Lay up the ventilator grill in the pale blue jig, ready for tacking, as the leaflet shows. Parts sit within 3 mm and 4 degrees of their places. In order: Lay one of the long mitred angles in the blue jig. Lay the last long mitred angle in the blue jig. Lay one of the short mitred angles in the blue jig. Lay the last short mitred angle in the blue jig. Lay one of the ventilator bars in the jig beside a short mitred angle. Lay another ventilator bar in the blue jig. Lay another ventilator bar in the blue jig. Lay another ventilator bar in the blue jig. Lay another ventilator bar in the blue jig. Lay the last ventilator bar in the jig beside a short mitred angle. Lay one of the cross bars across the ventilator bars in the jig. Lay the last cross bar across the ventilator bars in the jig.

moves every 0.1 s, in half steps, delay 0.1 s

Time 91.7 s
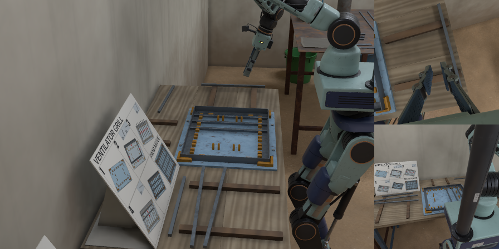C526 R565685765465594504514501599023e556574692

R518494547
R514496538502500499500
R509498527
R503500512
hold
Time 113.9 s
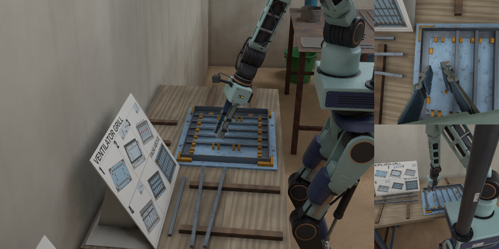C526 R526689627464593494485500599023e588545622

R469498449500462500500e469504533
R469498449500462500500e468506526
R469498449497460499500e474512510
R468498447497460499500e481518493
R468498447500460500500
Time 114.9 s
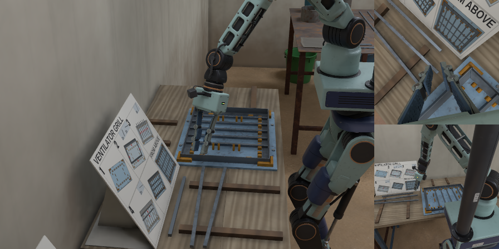C526 R507687597478593470420501560023e576554623

R468498447501460502500
R468498447498462501500
R466498448498464501500
R469498449498468501500
R471498449498474501500
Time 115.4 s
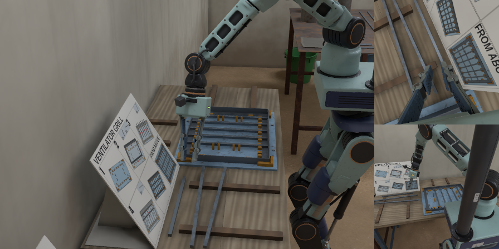C526 R497686583490593464404500528023e570564618

R476498458498486501500
R483498468498494501500
R491500482
hold
hold
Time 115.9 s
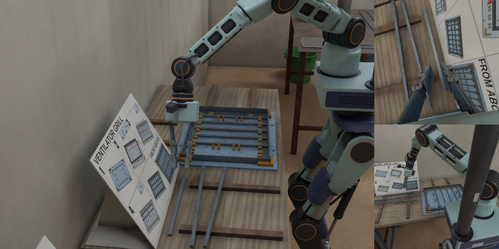C526 R492686573495592462401500514023e566572616

R498498501500500500500
hold
R500500500
R500504496500500500494
R498520472
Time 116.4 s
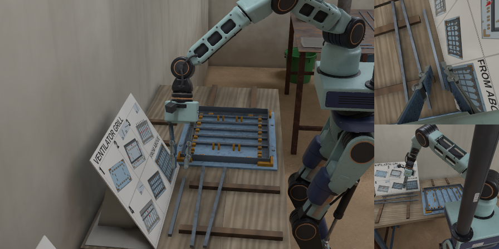C526 R491686573494592462401500514023e566573616

R494540450
R493552439
R494552441
R494552452
R495548467
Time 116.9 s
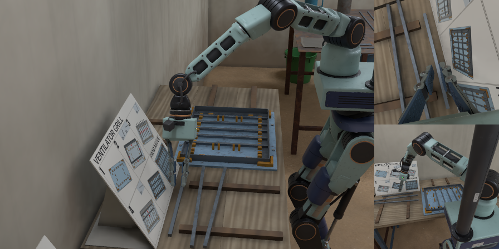C526 R490696561495593462401500514017e564585609

R496540478
R498532486
R499518494
hold
hold
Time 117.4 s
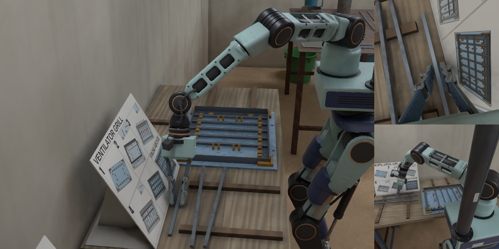C526 R489706555495593462401500514017e562595607

R500500500
R500500500500500500483
hold
hold
hold
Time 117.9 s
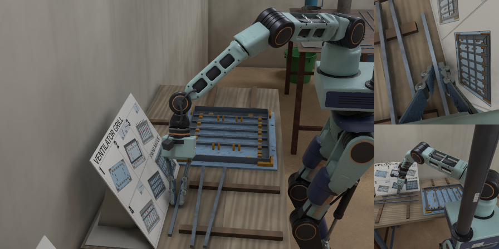C526 R489706555494592462401500514010e562595607

R500496500
R500474500e503478505
R502446504500502500500e508456507
R514430520500512500500
R529434537500522500500
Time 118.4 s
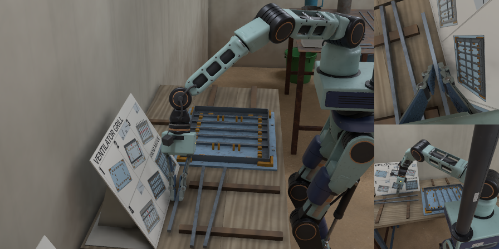C526 R489700555494592462401500515010e563590608

R534452548502530499500
R536474552504536498500
R536492552502538499500
R538496551502538499500
R536498552501536497500
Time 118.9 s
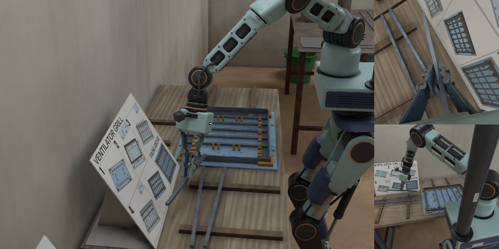C526 R497690566485593465408500540010e574569609

R538498551503536496500
R536498552503536496500
R535498550502538499500
R536500552502538499500e524472508
R535500550501536497500e523474507
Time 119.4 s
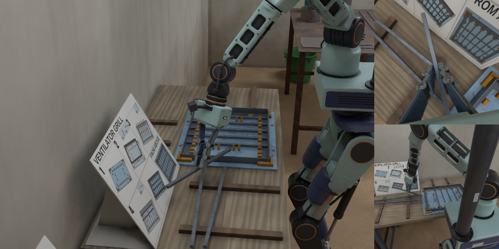C526 R509690581474593475431500572010e583559609

R535500550501536497500e525480501
R536500552502538499500
R533498551502538499500
R532498553501536497500
R532500553501536497500
